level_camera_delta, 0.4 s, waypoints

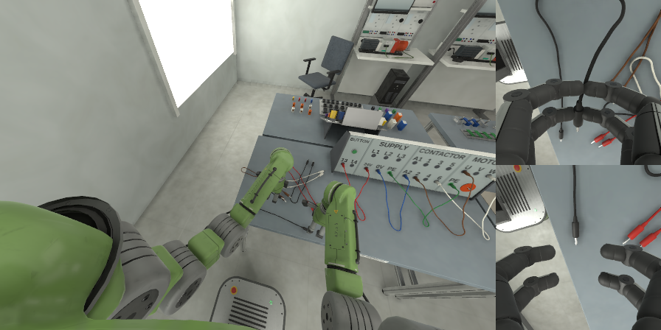R 293 718 262, 1 100 0, 48 -1 88, 47, tips 18 -31 131, 18 31 131, -18 31 131, -18 -31 131. L 119 692 390, 0 100 0, 43 0 90, 0, tips 18 11 129, 18 -2 128, -18 -10 132, -18 12 133. Base. Head 14 50. Camera 1656, 0 77 64, 100 0 0

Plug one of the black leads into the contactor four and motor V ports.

R486502498500500501500t500500500i500500500m500501500r500500500 L500499500500500500500t500493496i500510493m500519488r500480488 B500500500
